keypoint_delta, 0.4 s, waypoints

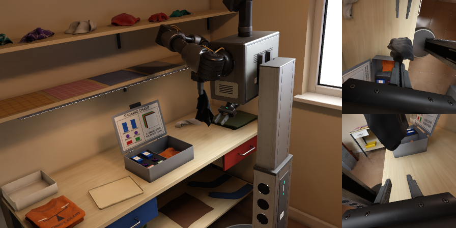R 255 832 1933, -63 46 -62, -71 0 71, 40. L 133 586 1817, 0 100 0, 59 0 -81, 2. Base. Camera 1746, -3 36 93, 100 7 0

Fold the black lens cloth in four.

R489486497504495494496495499 L500508501492499502508499500 B500500500
